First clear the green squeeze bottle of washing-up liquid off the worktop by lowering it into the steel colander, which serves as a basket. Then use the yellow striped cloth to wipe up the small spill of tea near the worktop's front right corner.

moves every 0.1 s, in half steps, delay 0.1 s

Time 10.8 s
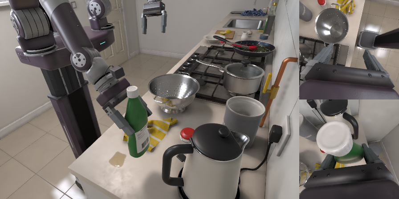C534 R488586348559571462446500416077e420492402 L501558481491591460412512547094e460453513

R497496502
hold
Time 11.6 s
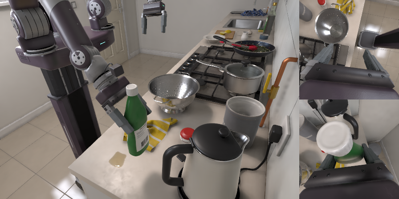C534 R488583348559571462446500416077e420491402 L501558481491591460412512547094e460453513

R523432554499484498500
R534442580500478500500
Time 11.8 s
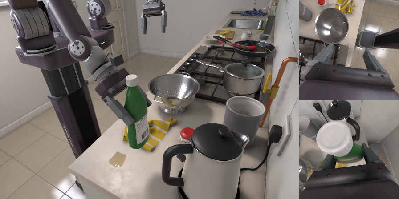C534 R489577352561570464448500414077e419487404 L501558481491591460412512547094e460453513

R540464597500474500500
R545482606500470500500
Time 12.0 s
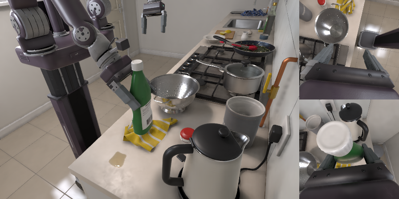C534 R493571361563571469456500410077e419481408 L501558481491591460412512547094e460453513

R547492609500468500500
R544498609500468500500
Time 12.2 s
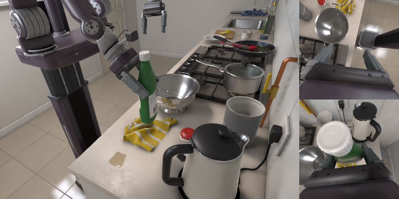C534 R499570373566571476466500406077e420479412 L501558481491591460412512547094e460453513

R543498610501468497500
R544498611501468497500
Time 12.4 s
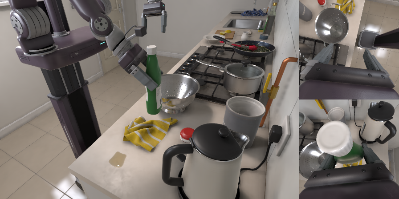C534 R503570385569571484477499403077e421478415 L501558481491591460412512547094e460453513

R543498610500470500500
R541498611500468500500
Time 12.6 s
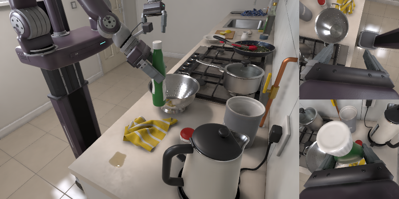C534 R507570393570570490486499401077e423478418 L501558481491591460412512547094e460453513

R541498608502468499500
R543498610502470499500
